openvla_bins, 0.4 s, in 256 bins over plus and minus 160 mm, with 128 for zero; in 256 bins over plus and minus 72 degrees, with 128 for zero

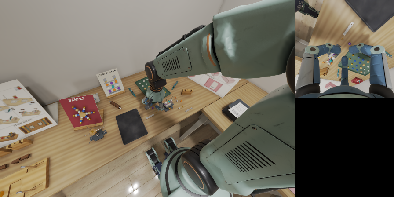R 39 36 567, 1 57 82, -56 -68 47, 23, tips 0 -20 133, 17 10 132, -17 10 132. Base. Head -28 55. Camera 605, 0 -57 -82

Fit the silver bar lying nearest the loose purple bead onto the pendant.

110 161 158 128 133 135 42 128 128 128 128 128 128 128 128 128 128 128 128 128 128
